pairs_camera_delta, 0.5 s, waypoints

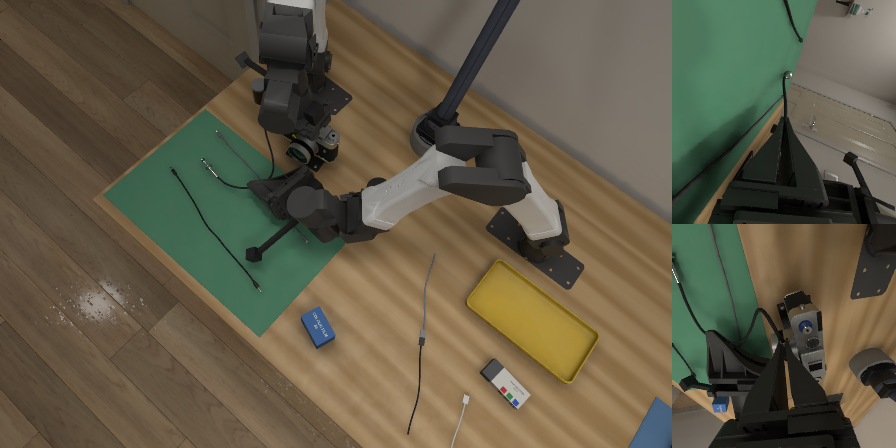R -92 -186 941, 11 41 91, 59 -76 28, 6. L -163 -73 964, -64 -58 51, -21 -51 -83, 3. Camera 911, 5 -39 -92

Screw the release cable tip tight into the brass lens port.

R: position x=+2 y=-1 z=+9 rotation rx=-0.1 ry=+0.2 rz=+0.2 grip=-6 | L: position x=+0 y=-1 z=+1 rotation rx=+0.2 ry=+0.1 rz=-0.1 grip=-3
